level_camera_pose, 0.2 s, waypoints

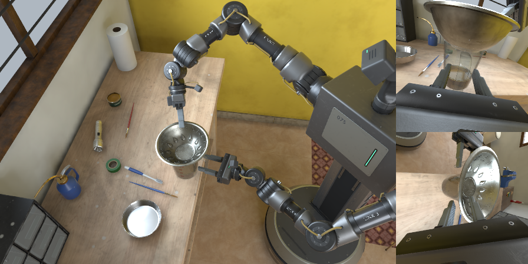R -121 1026 809, 7 74 -67, 5 -67 -74, 33. L -39 1125 686, -93 6 36, 36 0 93, 50. Camera 2104, -4 80 60, 100 6 0
R470757452507574433505433426033 L490781421407506536536500593050

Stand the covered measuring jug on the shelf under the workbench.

R470750458505574433507433427033
